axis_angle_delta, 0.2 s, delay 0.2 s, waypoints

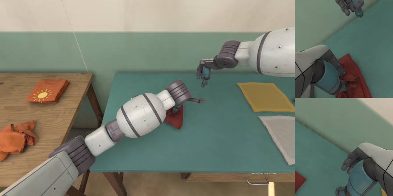R 830 -305 947, 0 0 -100, 100 -1 0, 49, tips 21 23 153, 30 93 155, 5 93 154. L 711 -153 844, -1 -1 -100, -100 10 1, 1, tips 18 -44 154, 28 -65 155, 6 -65 155. Base. Head 0 46. Camera 189 0 1459, 70 0 -72, 0 -100 0

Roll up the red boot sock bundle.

right position: 0.0 -0.1 0.0; rotation: -0.52 -0.66 0.54 0.1; gripper: 5.0; thumb: 0.0 0.0 0.0; index: 0.0 0.0 0.0; middle: 0.0 0.0 0.0
left position: 0.5 -0.2 -0.6; rotation: 0.02 -0.12 0.99 1.4; gripper: 0.0; thumb: 0.5 -2.5 -0.8; index: 0.0 1.7 -0.7; middle: 0.1 0.7 -0.3
base: 0.0 0.1 0.0
